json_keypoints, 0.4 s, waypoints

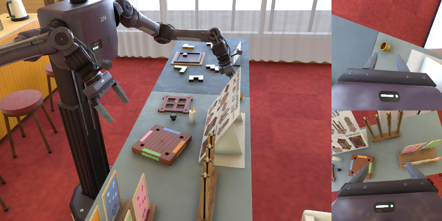R 421 -274 1155, 52 13 -84, 20 -98 -2, 110. L 564 503 916, 35 16 -92, 52 -85 5, 52. Base. Camera 1028 -928 1694, -45 71 -54, 86 50 -6
{"right": {"points": [358.2, -289.3, 1255.9, 407.4, -210.5, 1155.9, 433.8, -337.8, 1153.1]}, "left": {"points": [521.8, 484.2, 1026.9, 583.2, 472.8, 918.2, 545.3, 534.1, 914.4]}, "base": [0.0, 0.0, 0.000]}

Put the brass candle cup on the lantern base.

{"right": {"points": [358.3, -289.0, 1255.9, 407.4, -210.2, 1155.9, 433.9, -337.4, 1153.2]}, "left": {"points": [547.3, 506.0, 1021.1, 608.2, 496.5, 909.6, 535.8, 541.2, 899.1]}, "base": [0.1, 0.1, 0.000]}
